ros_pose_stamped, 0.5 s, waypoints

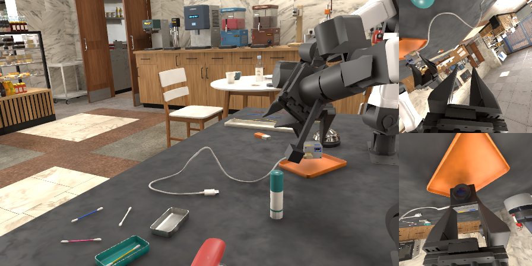R 246 -136 60, -14 50 -85, -97 -25 2, 44. L 308 92 188, 66 -65 -37, 67 29 68, 30. Camera 190 770 365, 37 -89 -28, -93 -37 -5
right_pose: {position: {x: 0.2463, y: -0.1357, z: 0.0597}, orientation: {x: -0.759, y: 0.592, z: 0.219, w: 0.159}}
right_gripper: {position: 0.0444}
left_pose: {position: {x: 0.3084, y: 0.0920, z: 0.1884}, orientation: {x: 0.595, y: 0.575, z: 0.012, w: 0.561}}
left_gripper: {position: 0.0303}

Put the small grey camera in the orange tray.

right_pose: {position: {x: 0.2487, y: -0.1343, z: 0.0547}, orientation: {x: -0.760, y: 0.591, z: 0.217, w: 0.164}}
right_gripper: {position: 0.0344}
left_pose: {position: {x: 0.3084, y: 0.0920, z: 0.1884}, orientation: {x: 0.595, y: 0.576, z: 0.012, w: 0.561}}
left_gripper: {position: 0.0301}
